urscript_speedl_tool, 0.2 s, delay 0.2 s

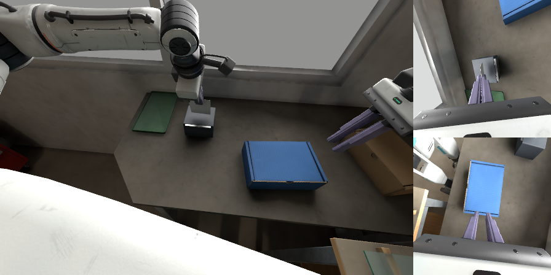R 364 354 248, -28 96 1, 2 0 100, 22. L -24 330 405, 8 91 42, -14 43 -89, 0. Base. Head 17 53. Camera 1270, 0 80 60, 100 0 0

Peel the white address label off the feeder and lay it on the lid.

speedl(in_tool([0.000, 0.000, 0.000, 0.00, 0.00, 0.00]), a=5) # right
rq_move(211) # right
speedl(in_tool([0.276, 0.040, -0.031, 0.24, 0.76, 1.18]), a=5) # left
rq_move(255) # left
set_base([0.000, 0.000, 0.00])
set_head([0.00, 0.00])
